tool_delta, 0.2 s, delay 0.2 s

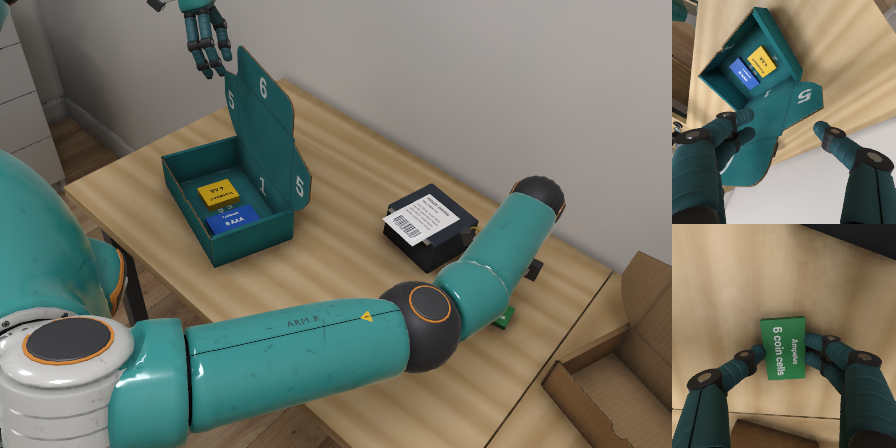R 314 752 573, -1 100 1, 55 0 83, 41, tips 0 -28 145, 12 29 146, -12 30 146. L -160 537 910, 32 92 -23, 12 20 97, 65, tips 0 42 145, 12 -40 147, -12 -40 147. Base. Camera 768, 6 71 70, 100 -8 0

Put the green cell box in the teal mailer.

R500500475500500500485t500516495i500486497m500486497 L500500500500500500501t500501500i500500500m500500500 B500500500
